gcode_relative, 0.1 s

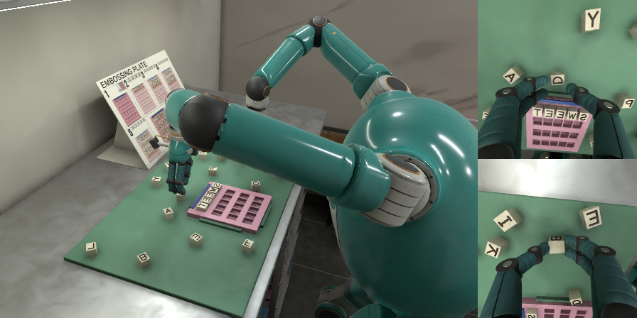R 425 -184 36, 0 0 -100, -99 -14 0, 21, tips 0 -20 145, 12 17 147, -12 18 147. L 543 75 63, 1 0 -100, 9 -100 0, 27, tips 0 23 146, 12 -22 147, -12 -22 147. Base. Camera 160 813 635, 25 -82 -51, -94 -33 6

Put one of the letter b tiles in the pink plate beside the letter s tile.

T1 G91 G1 X0.2 Y0.0 Z6.9 A0.0 B0.0 C0.0 S4.7
T2 G91 G1 X0.0 Y0.0 Z0.0 A0.0 B0.0 C0.0 S27.3
